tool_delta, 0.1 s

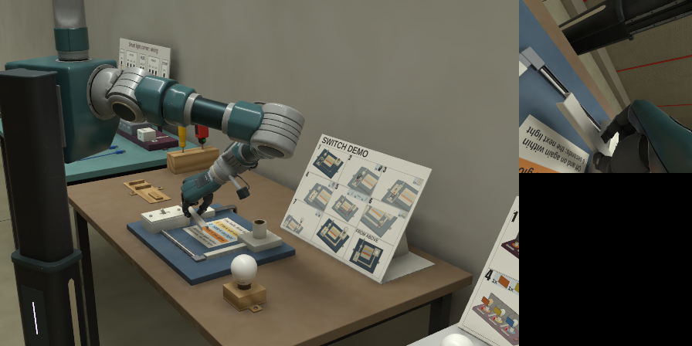R -186 616 1563, -20 85 49, -92 1 -39, 6, tips 15 32 124, 16 60 125, 7 45 63, -10 43 56, -22 42 51. Base. Camera 688, 0 31 95, 100 1 0

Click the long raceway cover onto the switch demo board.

R531539502492500489494t502515495i503485495m500500500r500500501l501499500 B500500500
